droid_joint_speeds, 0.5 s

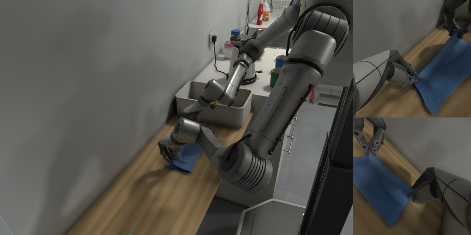R joints 40 29 -86 98 4 -58 84, 529 10 51, -3 8 -100, 95 31 0, 0, tips 18 49 133, 18 63 136, 6 57 134, -11 55 131. L joints 18 49 -59 106 12 -44 57, 536 217 53, -2 -8 -100, -96 29 0, 0, tips 17 -43 135, 25 -56 136, 7 -55 136, -11 -51 132. Torso joints 927. Camera 139 1014 818, 35 -77 -54, -92 -38 -6

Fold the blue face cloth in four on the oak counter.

[-0.02, -0.04, 0.01, -0.16, -0.01, 0.12, -0.02, 1.00, 0.000, 0.000, 0.000, 0.000, 0.000, 0.000, 0.000, 0.000, 0.000, 0.000, 0.000, 0.000, 0.03, -0.08, -0.01, -0.17, 0.01, 0.09, -0.04, 1.00, 0.000, 0.000, 0.000, 0.000, 0.000, 0.000, 0.000, 0.000, 0.000, 0.000, 0.000, 0.000, 0.000]
